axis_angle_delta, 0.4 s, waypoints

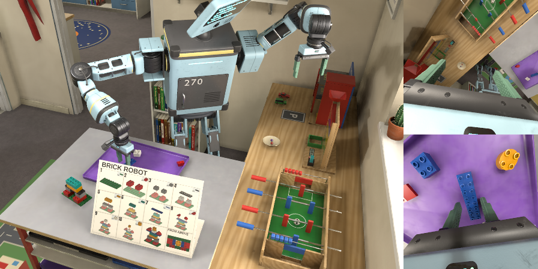R 312 -441 38, -1 0 -100, -77 -63 1, 44. L 473 353 512, 0 0 -100, 0 -100 0, 110. Base. Camera 1686 -427 1175, -78 21 -59, 24 97 3

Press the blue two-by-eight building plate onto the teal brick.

right position: 0.0 0.0 -2.1; rotation: 0.00 -0.09 1.00 0.5
left position: 0.0 0.0 0.0
base: 0.0 0.0 0.0
